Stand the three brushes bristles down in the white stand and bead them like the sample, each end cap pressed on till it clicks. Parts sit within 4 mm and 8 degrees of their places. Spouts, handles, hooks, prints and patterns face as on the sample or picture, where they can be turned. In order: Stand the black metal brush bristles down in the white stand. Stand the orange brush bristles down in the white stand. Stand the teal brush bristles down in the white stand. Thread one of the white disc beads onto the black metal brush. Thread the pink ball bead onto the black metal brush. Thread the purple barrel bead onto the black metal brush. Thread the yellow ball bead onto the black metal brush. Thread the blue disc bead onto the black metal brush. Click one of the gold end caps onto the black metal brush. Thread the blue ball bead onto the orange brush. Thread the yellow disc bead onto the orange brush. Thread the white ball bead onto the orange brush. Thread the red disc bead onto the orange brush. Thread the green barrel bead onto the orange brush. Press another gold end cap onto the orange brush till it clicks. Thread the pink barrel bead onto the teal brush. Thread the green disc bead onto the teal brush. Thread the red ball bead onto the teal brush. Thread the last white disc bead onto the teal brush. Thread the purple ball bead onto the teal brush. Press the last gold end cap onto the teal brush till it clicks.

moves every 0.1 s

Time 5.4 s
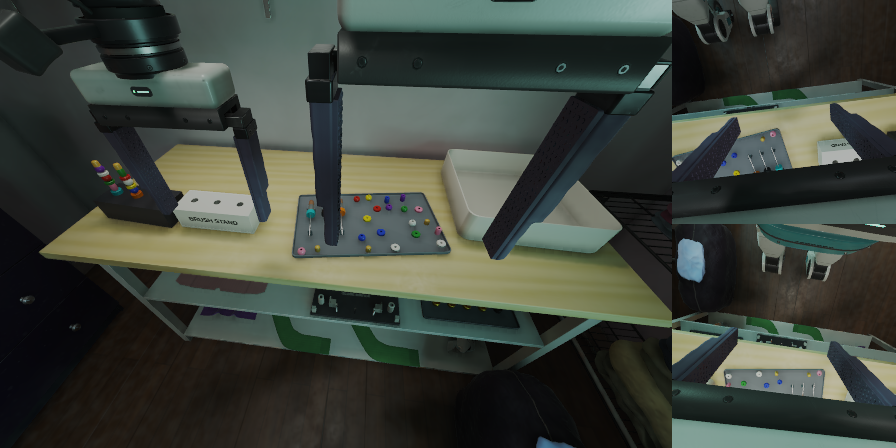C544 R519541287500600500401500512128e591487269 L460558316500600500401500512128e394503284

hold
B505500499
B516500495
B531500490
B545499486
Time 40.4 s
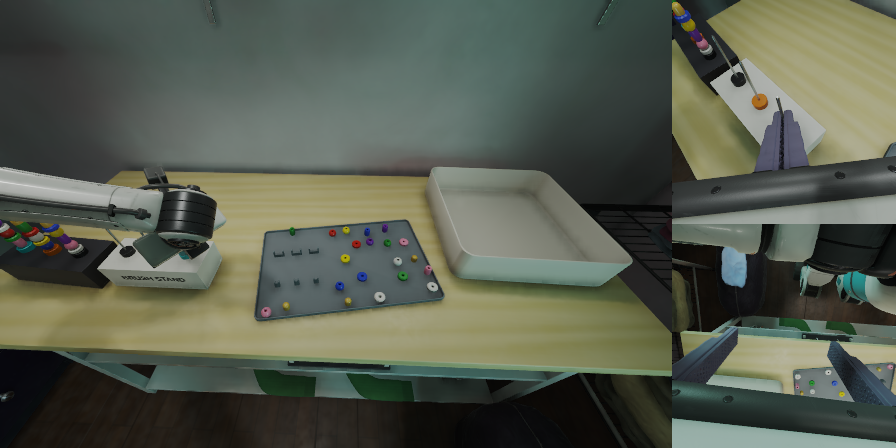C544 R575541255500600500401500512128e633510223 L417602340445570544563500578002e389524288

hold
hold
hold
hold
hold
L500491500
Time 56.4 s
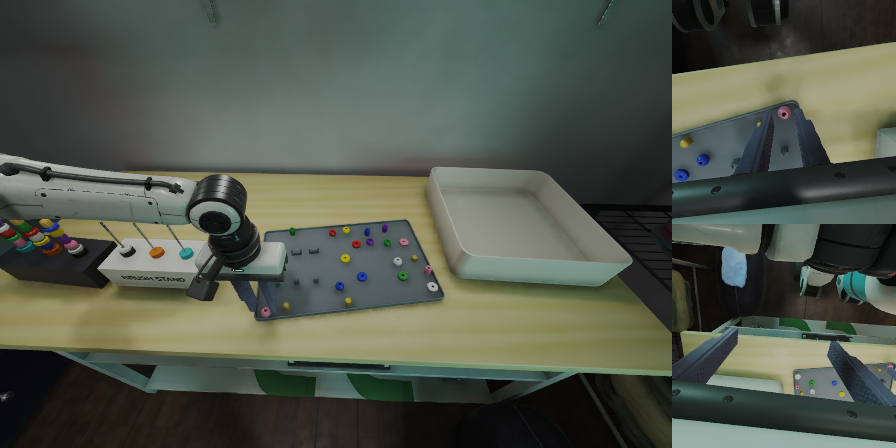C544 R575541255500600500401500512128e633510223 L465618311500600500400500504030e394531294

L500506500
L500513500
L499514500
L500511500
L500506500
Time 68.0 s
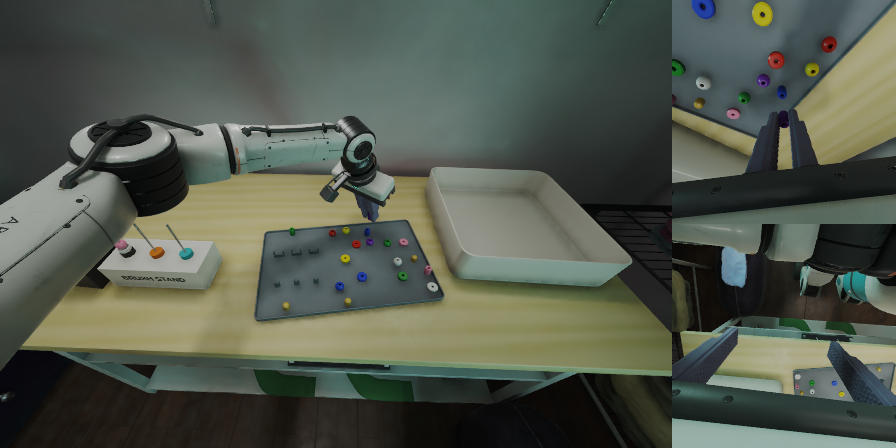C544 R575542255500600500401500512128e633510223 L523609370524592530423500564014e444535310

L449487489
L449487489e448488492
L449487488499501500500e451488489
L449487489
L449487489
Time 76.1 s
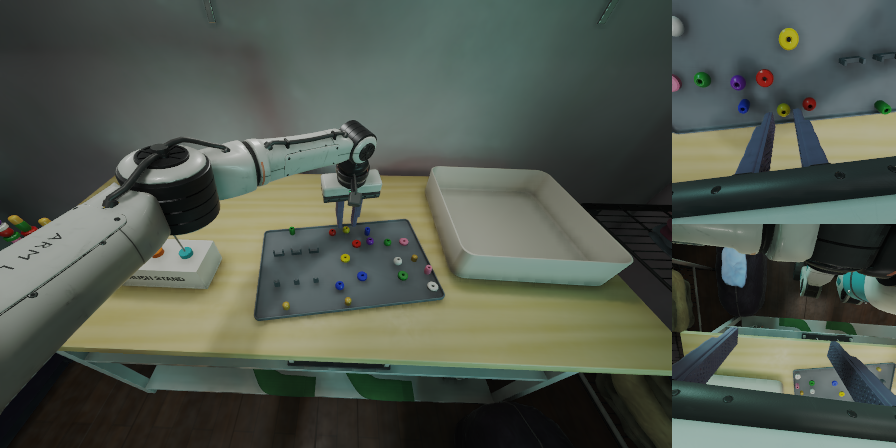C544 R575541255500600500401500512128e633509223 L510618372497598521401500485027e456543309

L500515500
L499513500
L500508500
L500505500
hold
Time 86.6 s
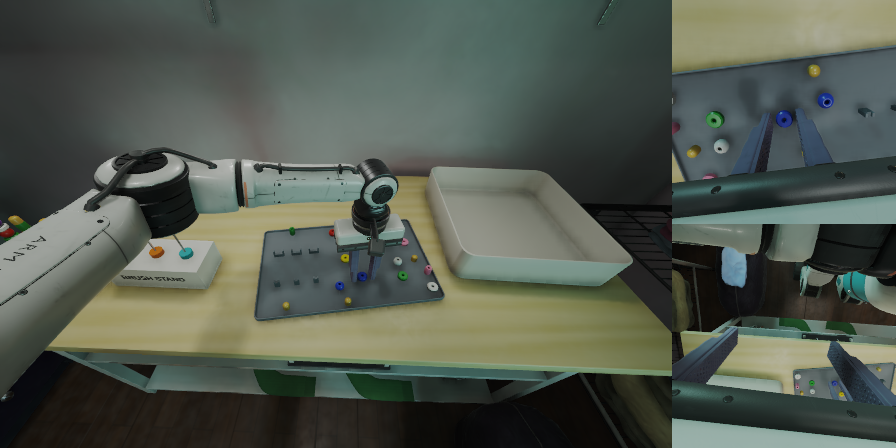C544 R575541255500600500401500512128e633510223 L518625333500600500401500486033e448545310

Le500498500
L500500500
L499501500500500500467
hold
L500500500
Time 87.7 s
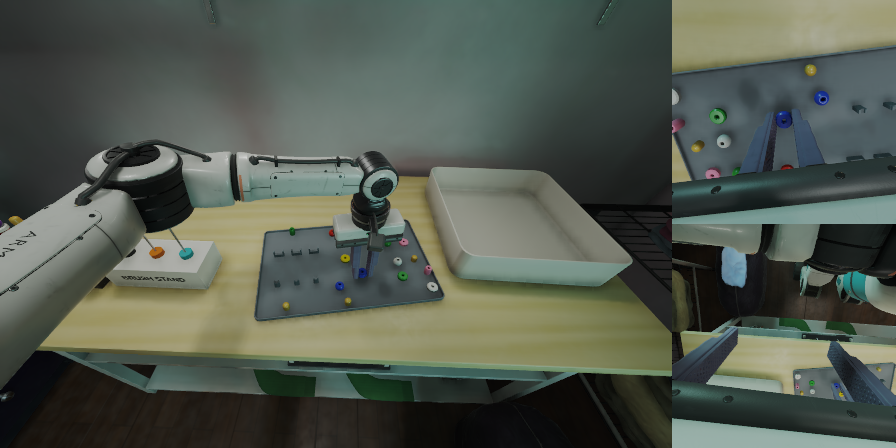C544 R575541255500600500401500512128e633510223 L517620333500600500401500486023e447543310

Re500500499 L478464501e477478501
L464468502
L454476502
L450479502
L450480502
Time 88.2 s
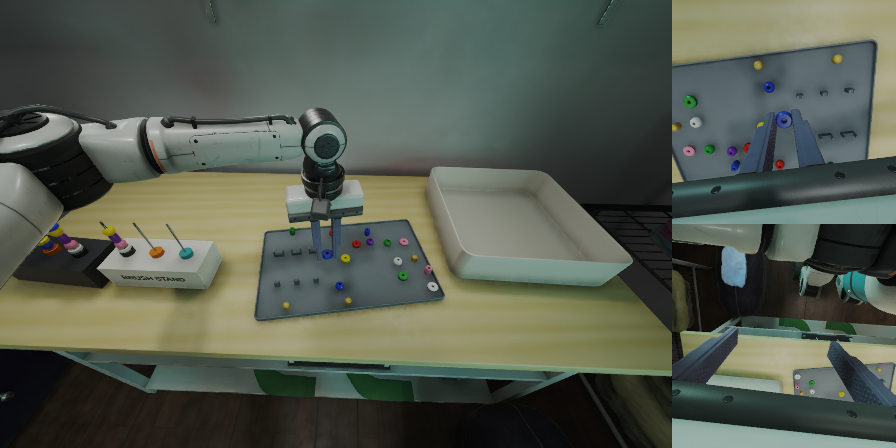C544 R575541255500600500401500512128e633510223 L495605335501600501401501486023e427534309

L450480502e459488488
L450480502e460488485
L450480502e462490483
L450480502
L450479502
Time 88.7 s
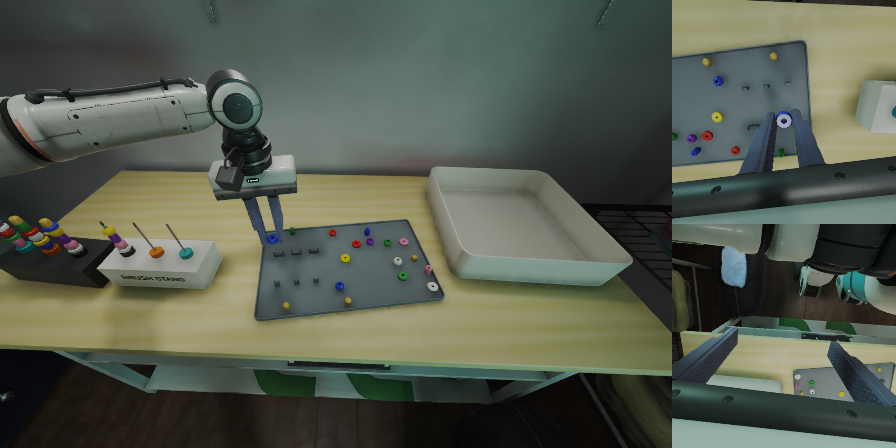C544 R575541255500600500401500512128e633510223 L470594336501600500401501486023e403529300

L450479502
L450480502
L450480503
L450480503e476495477
L450481502e479496478
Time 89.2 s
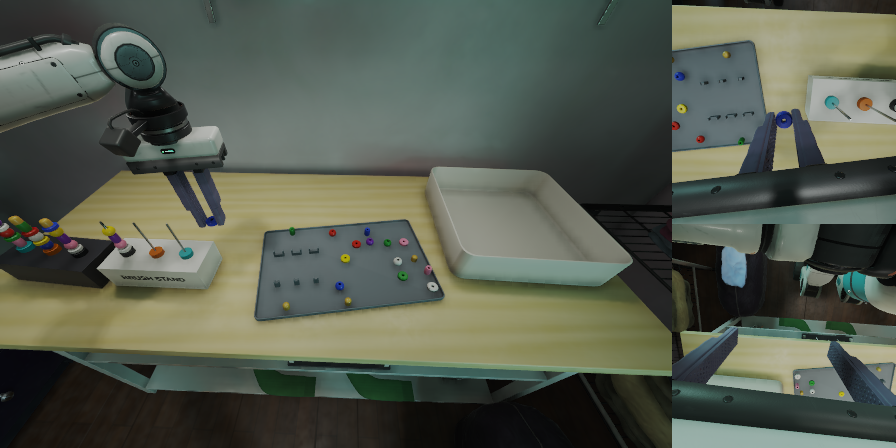C544 R575541255500600500401500512128e633510223 L440582338501600500401501486023e387527287

L449483502e481497478
L448486502
L447488502500500501500
L447491503
L447494503
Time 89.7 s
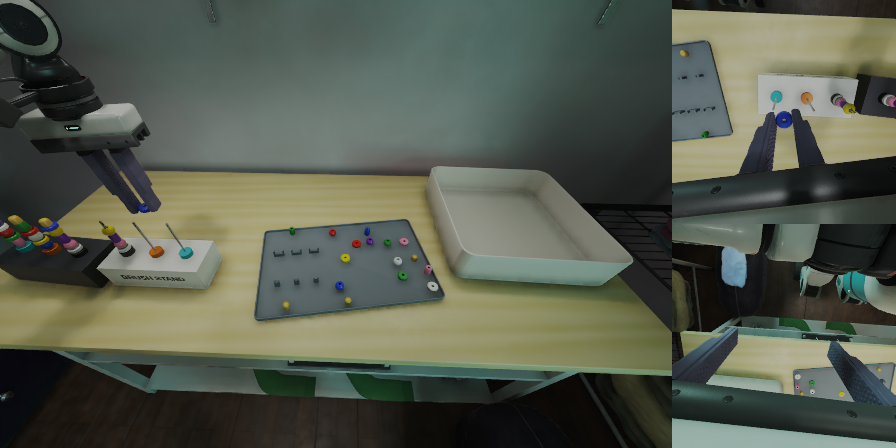C544 R575541255500600500401500512128e633509223 L411575339501600500401501486023e377527276

L446496503
L447498502
L450500502
L462501502e496499492
L476501501
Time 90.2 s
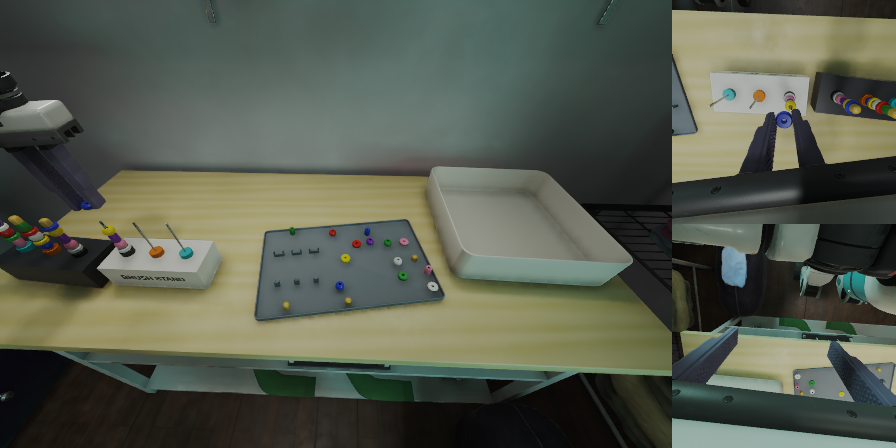C544 R575541255500600500401500512128e633509223 L387575340501600500401501486023e373529270

L489500501
hold
hold
hold
hold
L501507500
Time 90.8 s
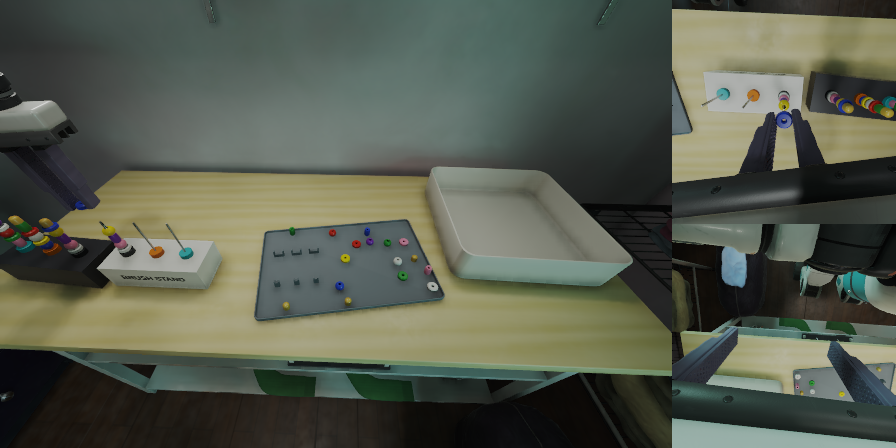C544 R575541255500600500401500512128e633509223 L384575341500600500401500486023e373529269

L501515500
L500520500
L500521500
L500518500
L500513500
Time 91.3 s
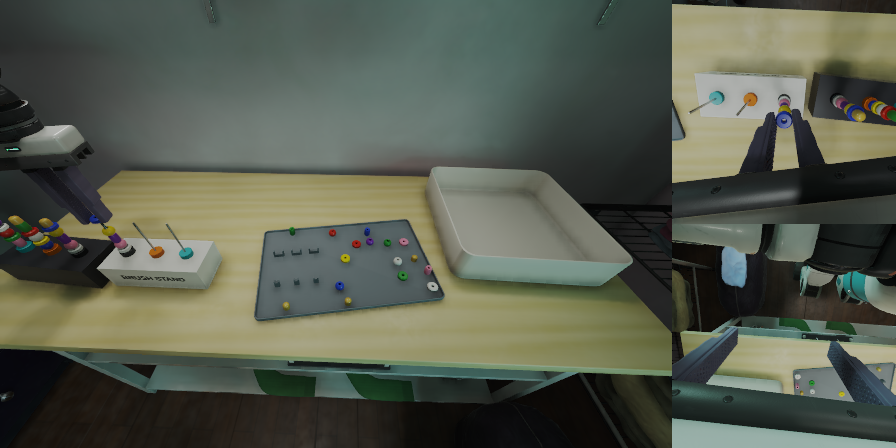C544 R575541255500600500401500512128e633509223 L384584341500600500401500486023e372532268

L500511500
L500511500500500500510
L500507500
L500502500
hold
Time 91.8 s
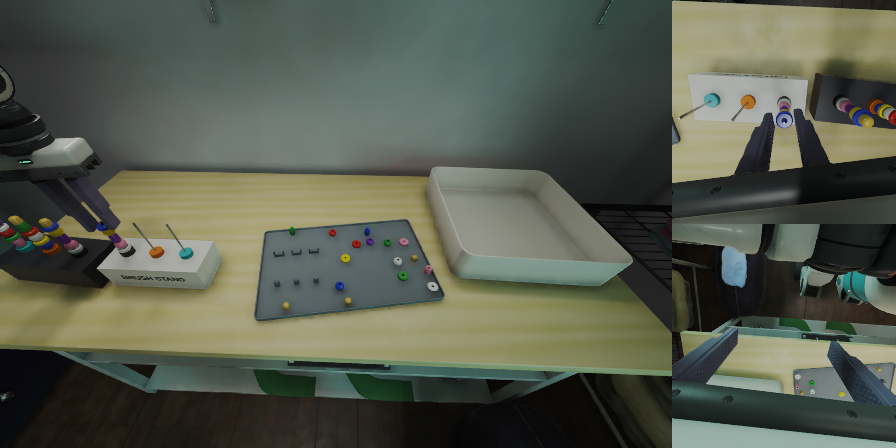C544 R575541255500600500401500512128e633509223 L384589341500600500401500486033e372533267

hold
hold
L500491500
L502482499
L513472497
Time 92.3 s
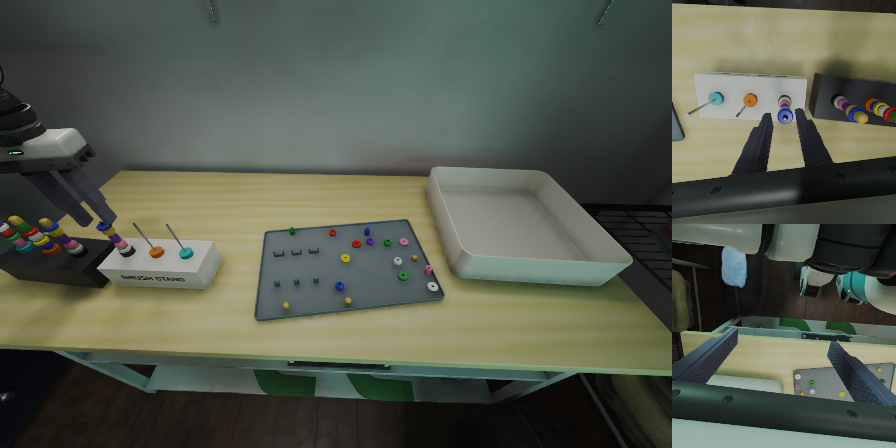C544 R575541255500600500401500512128e633509223 L385585340500600500401500486033e372532268

L526468493
L539478490
L548493487e502493502
L552503486
L552509486500500499491
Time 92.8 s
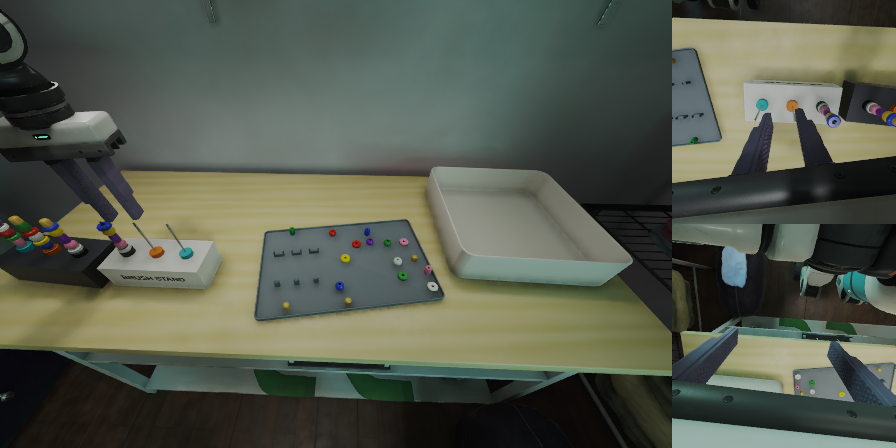C544 R575541255500600500401500512128e633509223 L409577334499600501401499486033e373529270

L551515487
L549520487
L547524487
L546527488
L544529489
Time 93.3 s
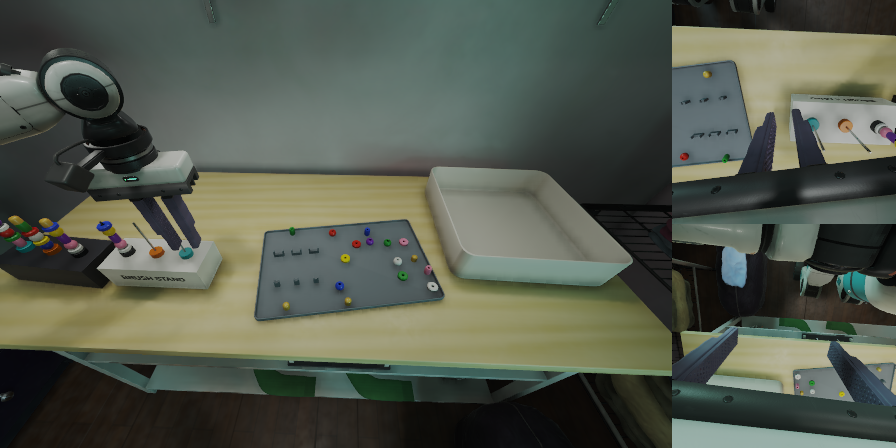C544 R575541255500600500401500512128e633509223 L435589326500600501401500486024e377530277

L544531488e515502520
L543531488
L543530489
L543530488
L543530488
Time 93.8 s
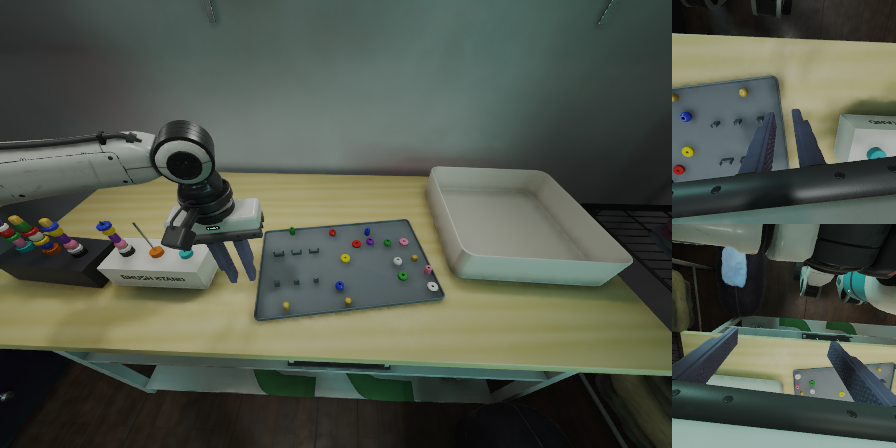C544 R575541255500600500401500512128e633509223 L459606319500600500401500486024e388533289

L542529489
L540528490e530510523
L530521492e526506517
L519513495
L509506498
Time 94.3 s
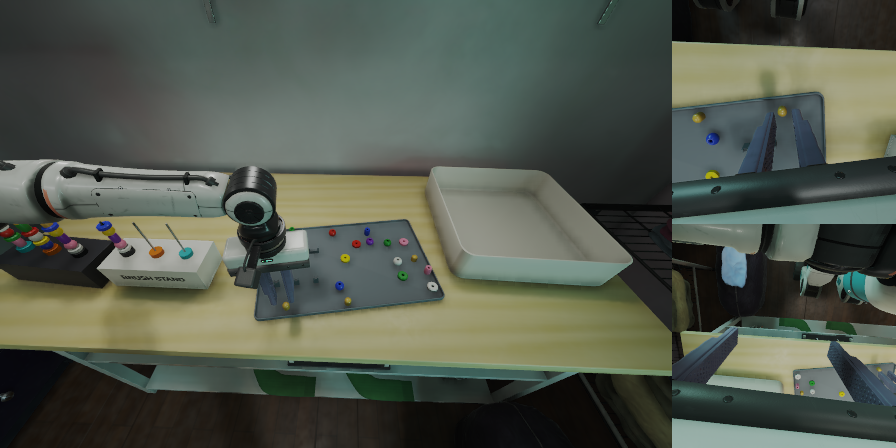C544 R575541255500600500401500512128e633509223 L475618315500600500401500486024e402538300

hold
hold
hold
L500504499
L500508499
L499513500
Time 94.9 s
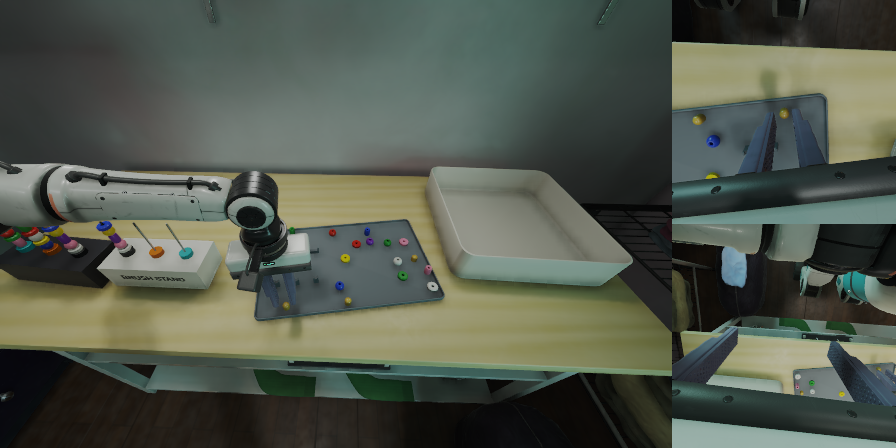C544 R575541255500600500401500512128e633509223 L475619315500600500401500486024e402539300

L499515500
L500513500
L500509500
L500504500
hold
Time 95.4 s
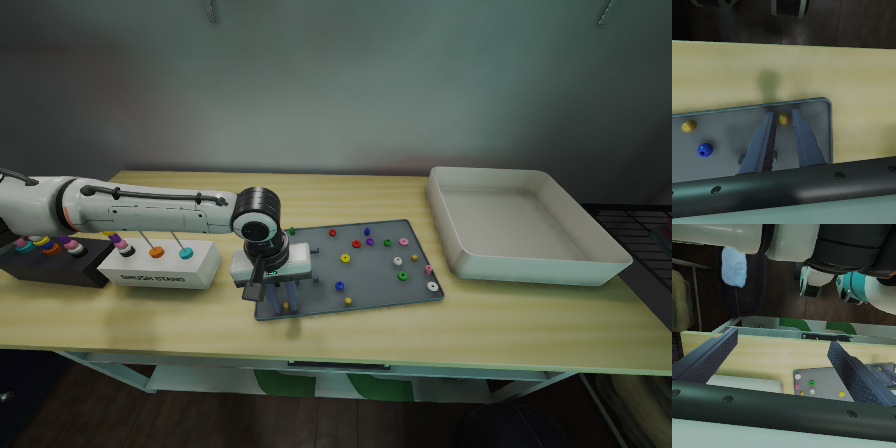C544 R575541255500600500401500512128e633509223 L475625315500600500401500486024e403542300

hold
L500500500500500500476
hold
hold
hold
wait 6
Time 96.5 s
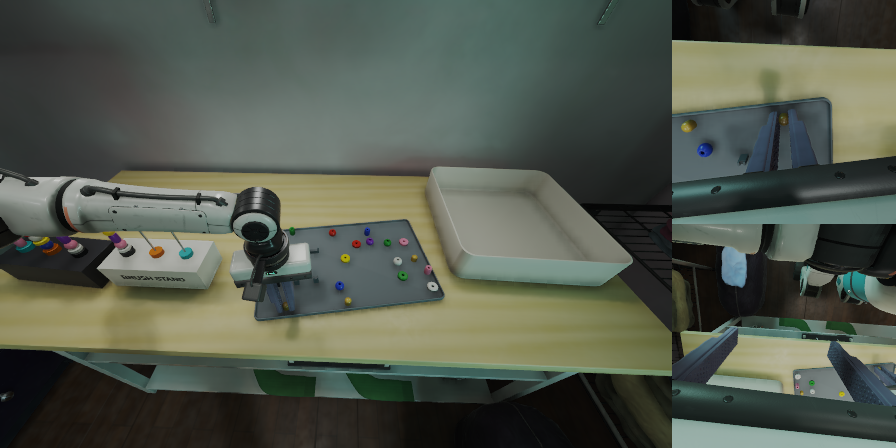C544 R575541255500600500401500512128e633509223 L475625315500600500401500486014e403542300

L500492500
L499482500
L491469503
L481461505
L469463508
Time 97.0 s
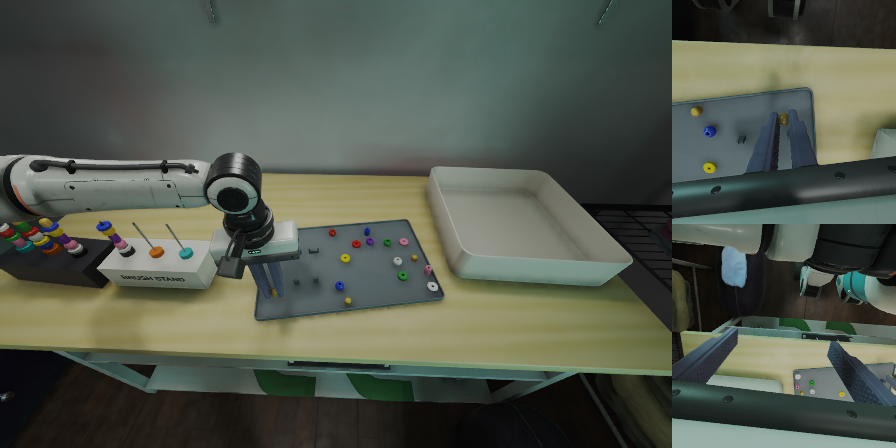C544 R575541255500600500401500512128e633509223 L469611317501600501401501487014e398537297

L460470511e473485478
L456473512499500501500e473487476
L455473512e473491474
L455473512e477493475
L455473512
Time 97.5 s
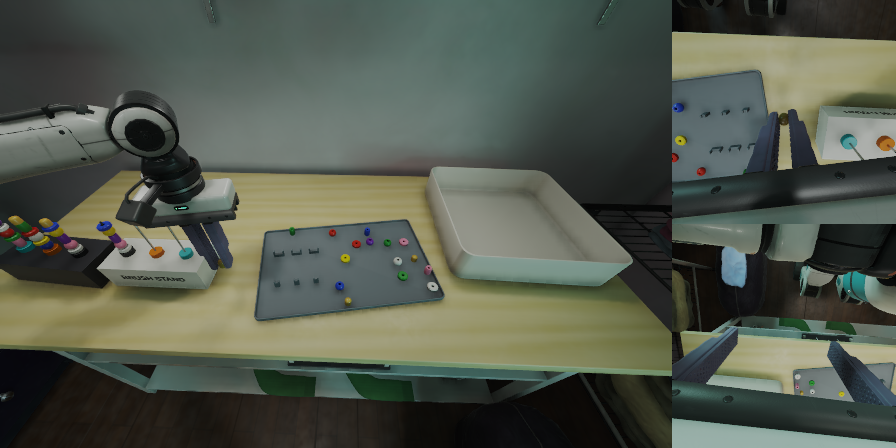C544 R575541255500600500401500512128e633510223 L445595323501600500401501487014e383531284

L455473513
L455473513
L455474512
L455474512
L453478513
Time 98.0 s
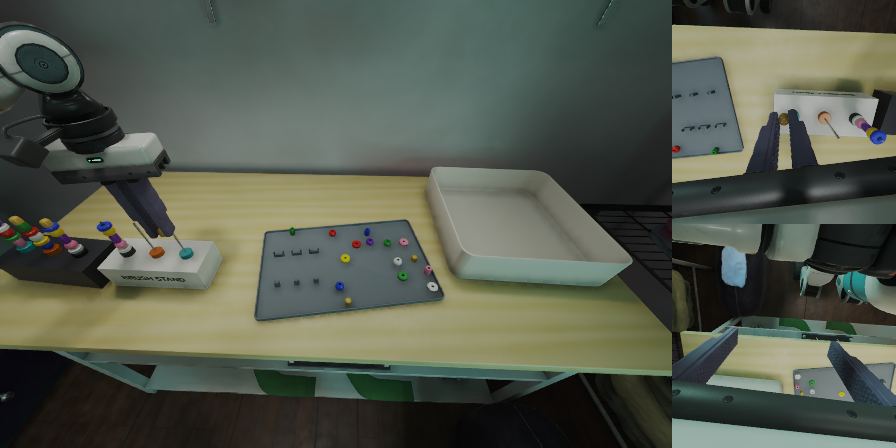C544 R575541255500600500401500512128e633510223 L420581330501600500401501487014e375530273

L452482514
L450487514
L449491514e496496491
L450497514e498497495
L453501513
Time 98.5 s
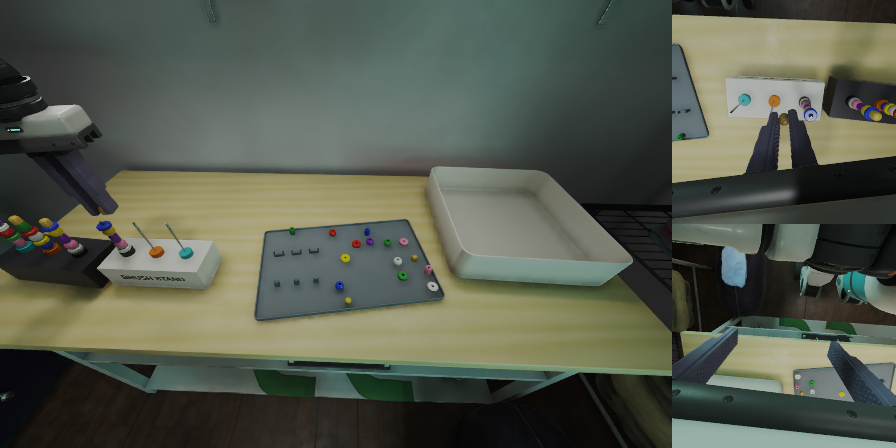C544 R575541255500600500401500512128e633509223 L395575338501600500401501487014e373529269

L464503510
L476503507
L489502503
L497501501
hold
hold
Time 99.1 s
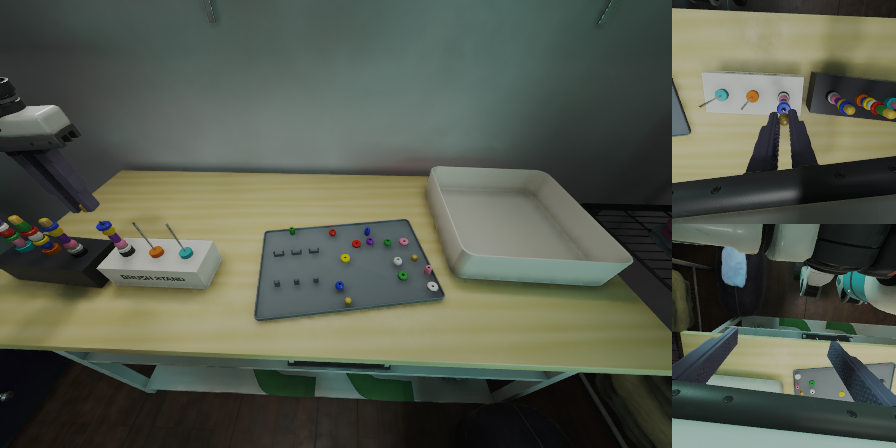C544 R575541255500600500401500512128e633509223 L384576341500600500401500486014e373529269

L501507501
L501514501
L500517500
L500516500
L500513500
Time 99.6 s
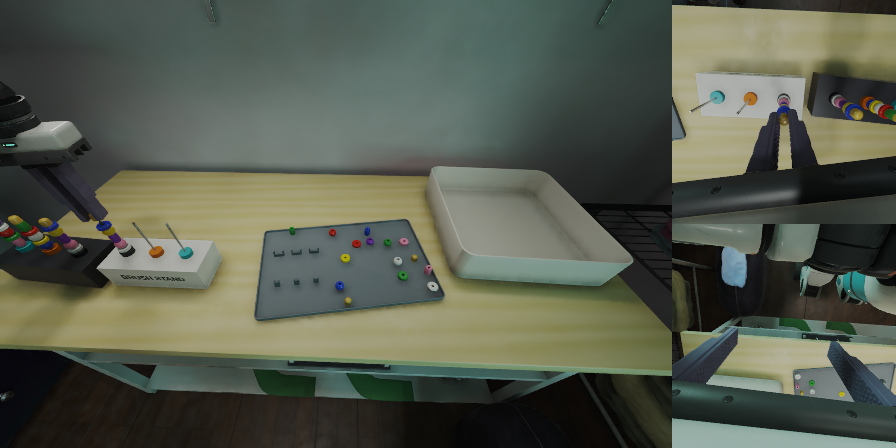C544 R575541255500600500401500512128e633509223 L384583341500600500401500486014e372531268

L500511500
L500510500
L500509500
L500513500
L499516500
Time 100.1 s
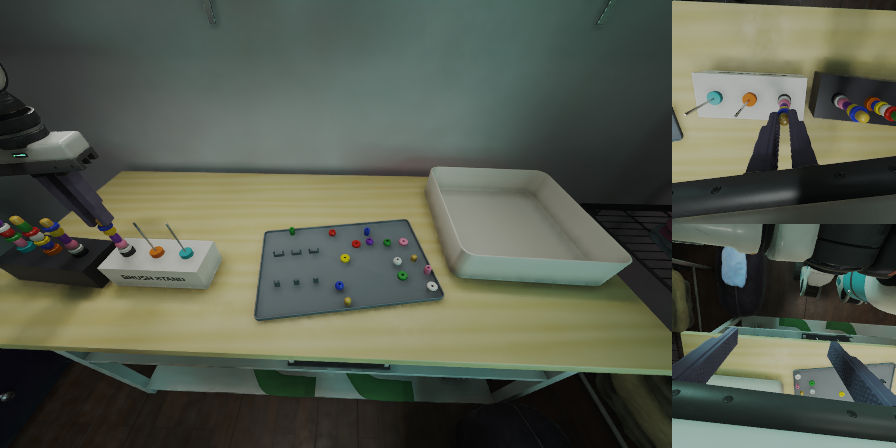C544 R575541255500600500401499512128e632510223 L384586341500600501401500486014e372532268

hold
hold
hold
L499511499
L499506499
L499501500
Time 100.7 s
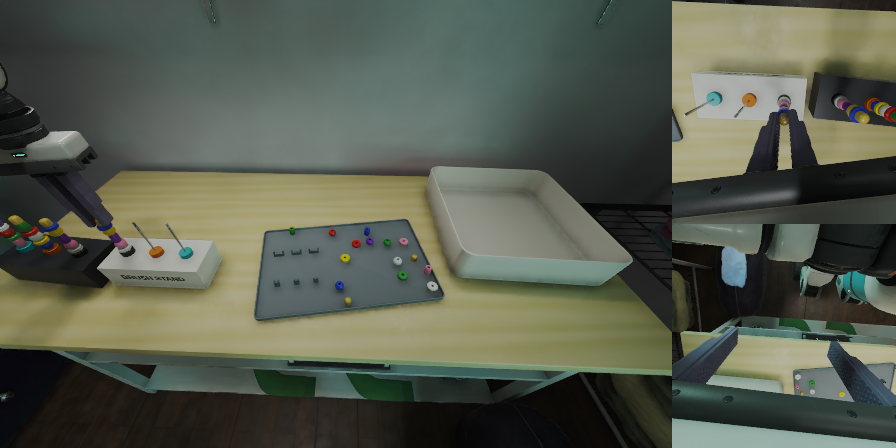C544 R575541255500600500401500512128e633509223 L384586341500600500401500486014e372532268

L499497500
L500496500
hold
hold
hold
L500503500
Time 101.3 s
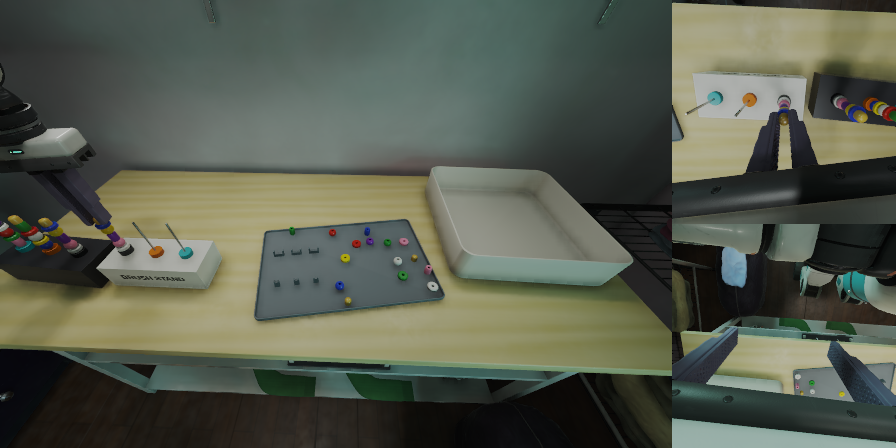C544 R575541255500600500401500512128e633509223 L384585341500600500401500486014e372532268

L500504500500500500516
L500503500
hold
hold
hold
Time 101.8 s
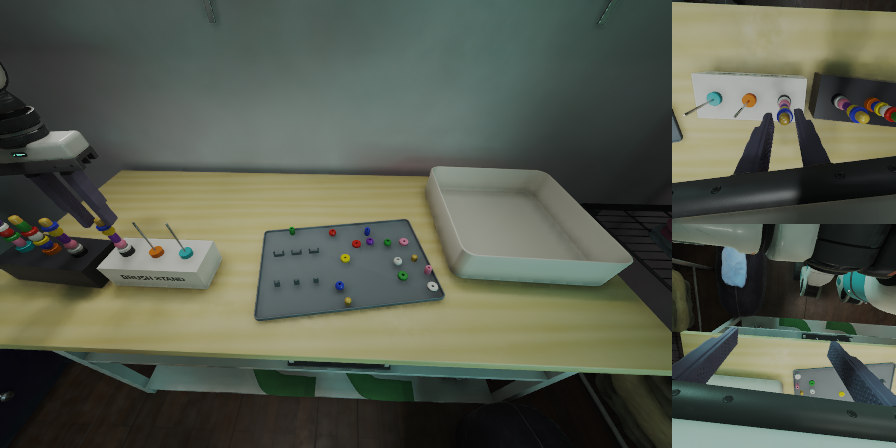C544 R575541255500600500401500512128e633509223 L384586341500600500401500486030e372532268

hold
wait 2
L500492500
L501482500
L511472499e503489503
L523469498
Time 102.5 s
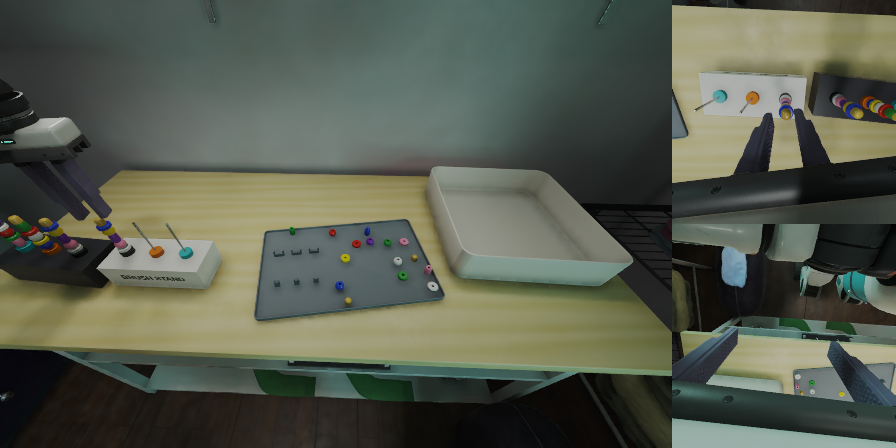C544 R575541255500600500401500512128e633509223 L386579341500600500401500486030e373530269

L538479496
L550494495
L554504494
L554507494
L554511494e510497515
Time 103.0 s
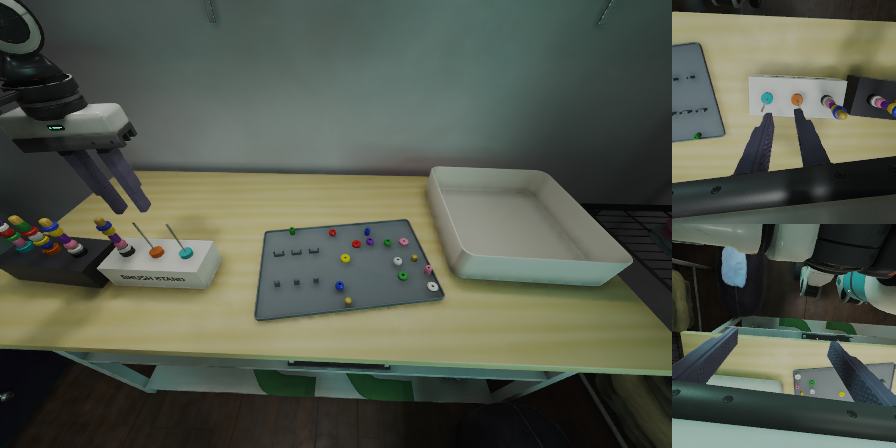C544 R575541255500600500401500512128e633509223 L409575338499600500401499486030e376528275

L553515494e512497517
L551518495e513500518
L550521495e514500518
L550523495e517501520
L549524495
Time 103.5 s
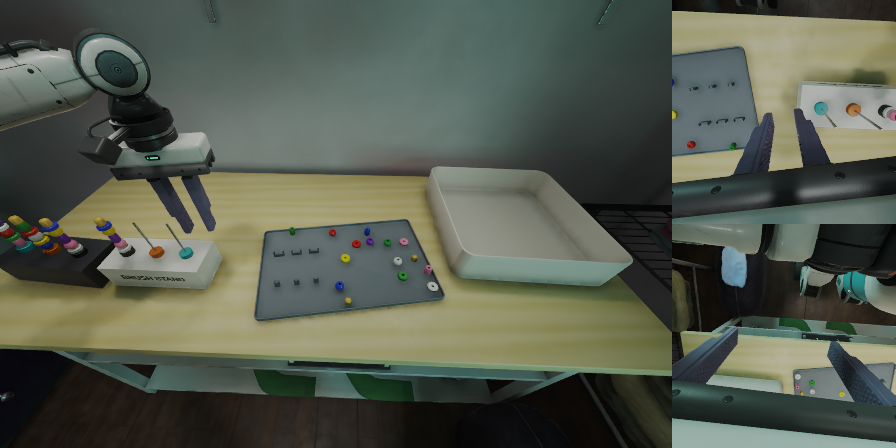C544 R575541255500600500401500512128e633509223 L440585334499600500401499486030e385527285

L549524495
L549524495
L549524495
L548524495
L548524495e532505521
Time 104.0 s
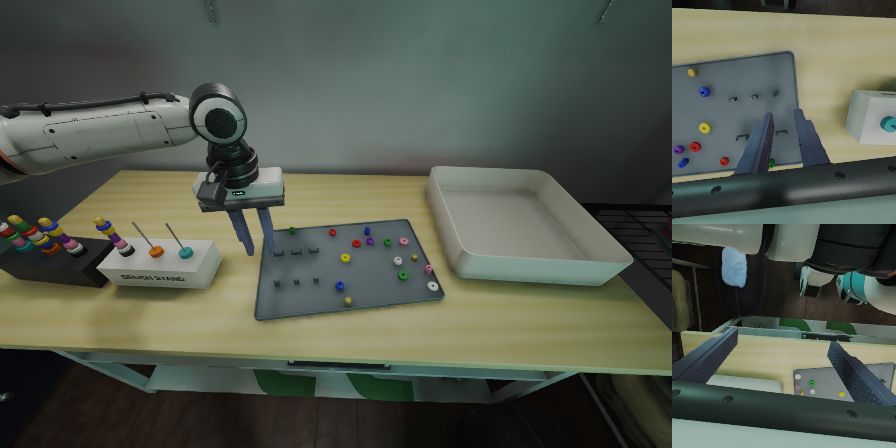C544 R575541255500600500401500512128e633509223 L464597331499600500401499486030e400531298

L549524495
L549524496
L549525495
L548524495
L545522495
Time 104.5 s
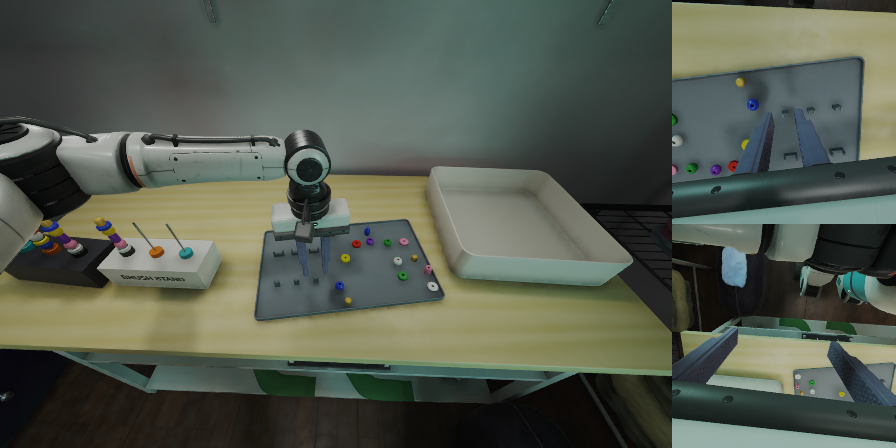C544 R575541255500600500401500512128e633509223 L494612328499600499401499486030e423537308

L534516497
L521510498e519504503
L510505499e507498501
Le501499500
hold
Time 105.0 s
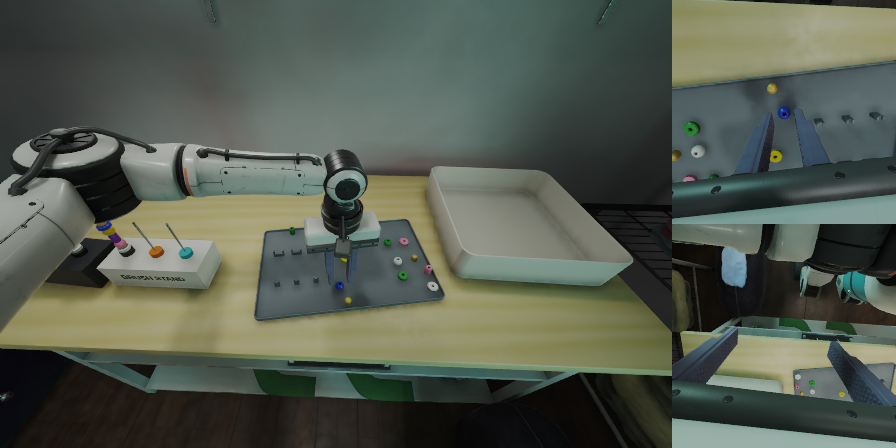C544 R575541255500600500401500512128e633509223 L505618327500600500401500486030e433539310

hold
L499504500
L500508500
L500513500
L500515500
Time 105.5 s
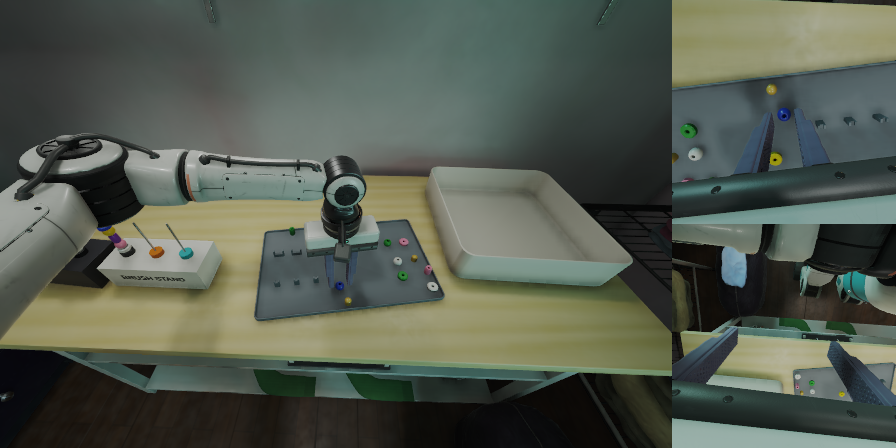C544 R575541255500600500401500512128e633509223 L505621327500600500401500486030e432541310

L500513500
L500508500
L500504500
hold
hold
L500500500500500500471
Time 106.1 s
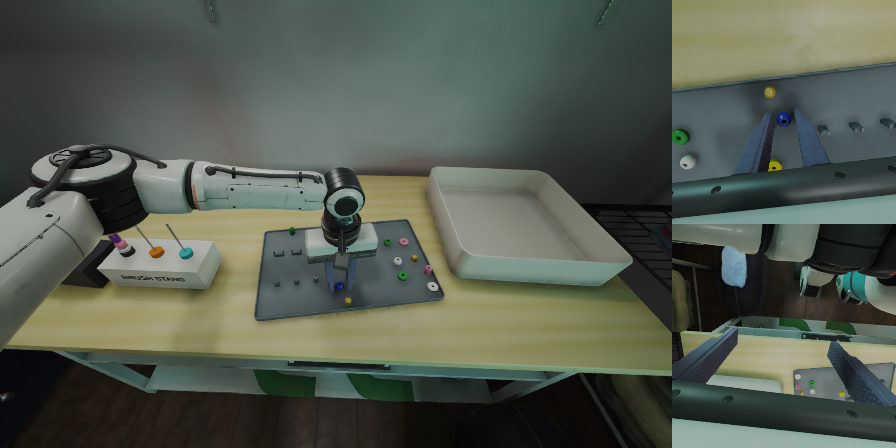C544 R575541255500600500401500512128e633509223 L505625327500600500401500486030e433543310

hold
hold
hold
hold
hold
L500492500
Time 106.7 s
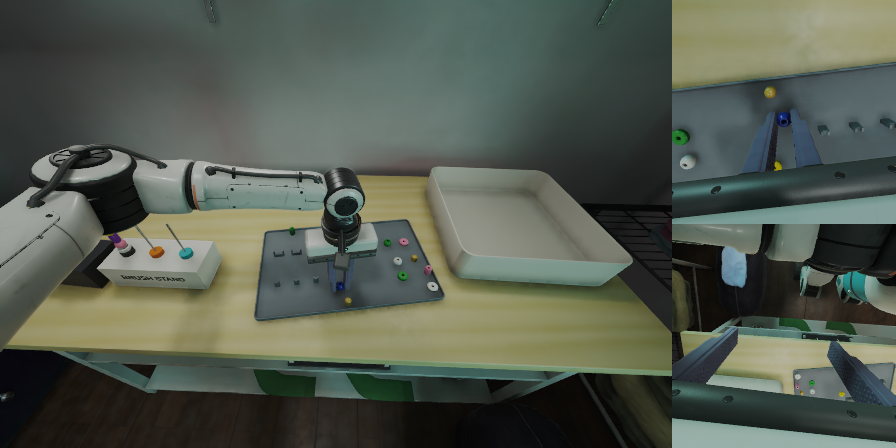C544 R575541255500600500401500512128e633509223 L505625327500600500401500486019e433543310

L498483500
L491472501
L482464502
L468466503e470481494
L458473505e462482490
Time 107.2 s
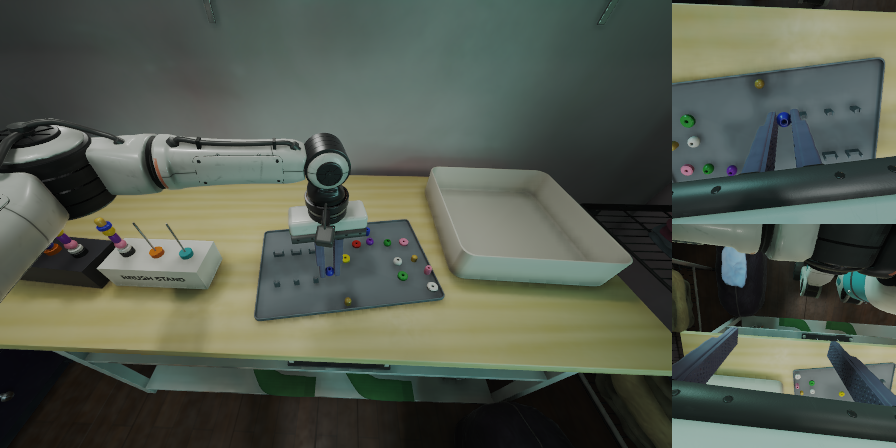C544 R575541255500600500401500512128e633510223 L496610328500600500401500486019e424536308

L454477506500499500500
L453478505
L453478505
L453479505499499501500
L453478506
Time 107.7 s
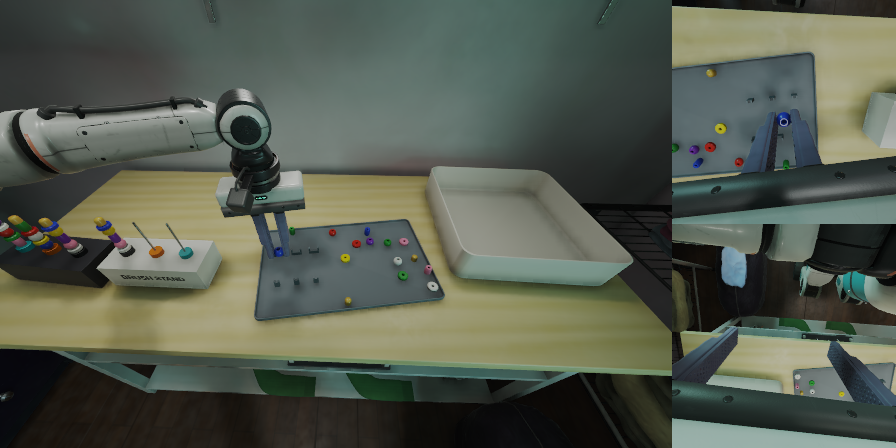C544 R575541255500600500401500512128e633509223 L471597331500600500401501485019e402530299

L453478506e469492478
L453478505e473490478
L454478505500499500500
L453479506
L453480506
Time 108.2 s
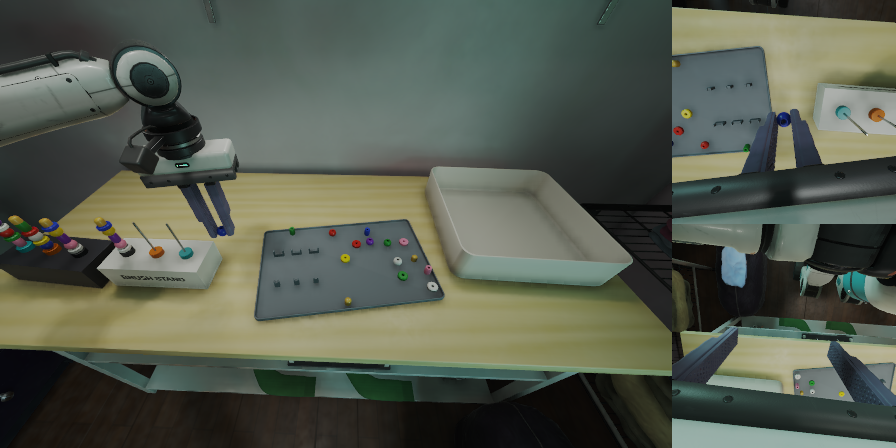C544 R575541255500600500401500512128e633509223 L445585334501600500401501484019e386527287

L452482506500499501500
L451484506
L450487506
L449491506500499501500
L450494506e490499485
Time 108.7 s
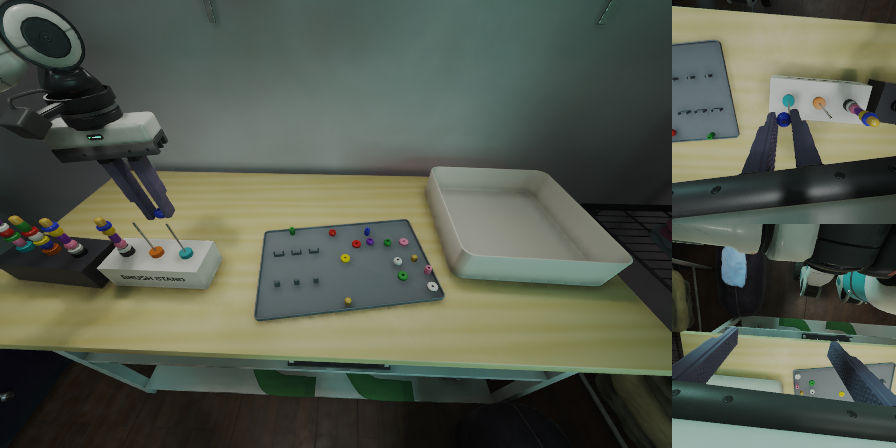C544 R575541255500600500401500512128e633509223 L418577338501600500401501483019e377528276

L454496506
L465498504
L478500502
L489500502
hold
